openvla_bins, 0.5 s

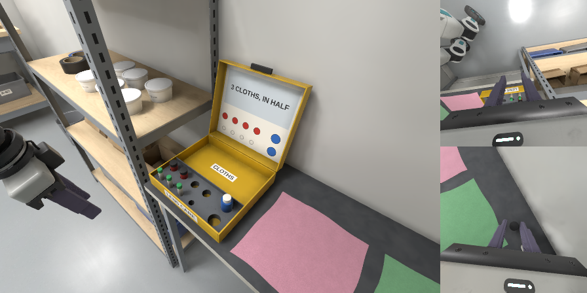R 588 303 419, -8 46 89, 98 -13 15, 36. L -279 121 447, 18 60 78, -74 -44 51, 43. Base. Head 3 41. Camera 551, 0 -75 -66

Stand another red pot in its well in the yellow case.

129 128 128 128 128 128 52 128 128 128 128 128 128 85 128 128 128 128 128
